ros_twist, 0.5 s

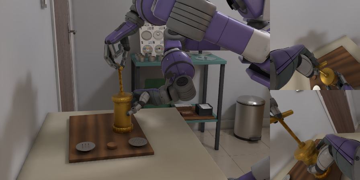R 548 123 84, 64 64 -44, 71 -71 0, 35, tips 16 12 125, 16 78 125, 6 45 63, -10 42 56. L 561 131 245, -7 -3 -100, -88 -46 7, 7, tips 15 -35 124, 23 -56 126, 7 -57 125, -10 -43 55. Camera 322 1101 438, 18 -95 -27, -98 -19 0

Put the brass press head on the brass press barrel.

right_twist: {linear: {x: 0.000, y: 0.000, z: 0.000}, angular: {x: 0.00, y: 0.00, z: 0.00}}
right_gripper: {position: 0.020}
right_thumb: {thumb_x: 0.000, thumb_y: 0.000, thumb_z: 0.000}
right_index: {index_x: 0.000, index_y: 0.000, index_z: 0.000}
right_middle: {middle_x: 0.000, middle_y: 0.000, middle_z: 0.000}
right_ring: {ring_x: 0.000, ring_y: 0.000, ring_z: 0.000}
left_twist: {linear: {x: -0.023, y: -0.006, z: -0.007}, angular: {x: 0.00, y: -0.18, z: -0.70}}
left_gripper: {position: 0.000}
left_thumb: {thumb_x: 0.000, thumb_y: 0.000, thumb_z: 0.000}
left_index: {index_x: 0.000, index_y: 0.000, index_z: 0.000}
left_middle: {middle_x: 0.000, middle_y: 0.000, middle_z: 0.000}
left_ring: {ring_x: 0.000, ring_y: 0.000, ring_z: 0.000}
